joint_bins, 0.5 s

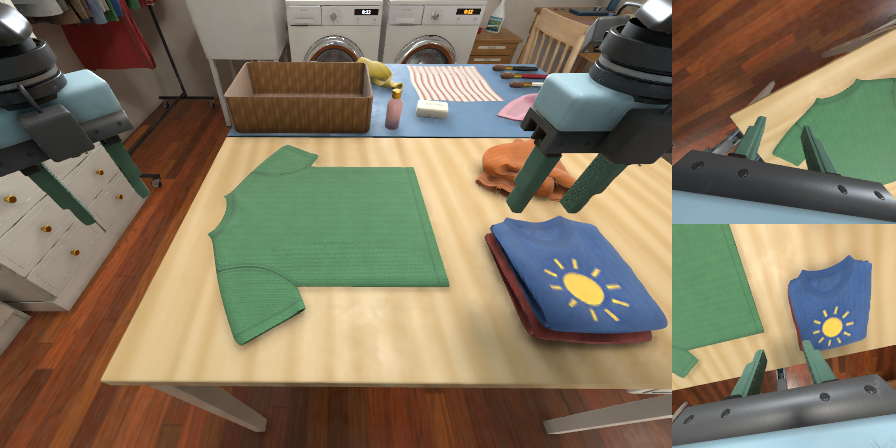R joints 153 49 -93 113 113 -99 65, 453 -225 970, 0 -1 -100, 0 -100 1, 50. L joints 154 55 -98 112 -68 98 -72, 461 267 957, -1 0 -100, 76 -65 0, 50. Torso joints 274. Base. Camera 233 2 1173, 67 1 -75, 2 -100 0

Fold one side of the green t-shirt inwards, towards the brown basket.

128 128 128 128 128 128 128 116 128 128 128 128 128 128 128 115 128 134 140 128
